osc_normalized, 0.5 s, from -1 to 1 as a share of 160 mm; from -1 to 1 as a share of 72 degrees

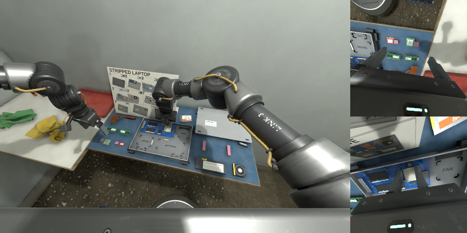R 561 49 39, 5 1 -100, -20 -98 -2, 31. L 458 388 143, 0 0 -100, 31 95 0, 110. Base. Head 0 50. Camera 127 0 640, 64 0 -77, 0 -100 0

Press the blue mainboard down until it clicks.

[-0.023, 0.250, 0.000, 0.102, 0.009, 0.001, 0.99, 0.000, 0.000, 0.000, 0.000, 0.000, 0.000, -1.00, 0.000, 0.000, 0.000, 0.000, 0.000]
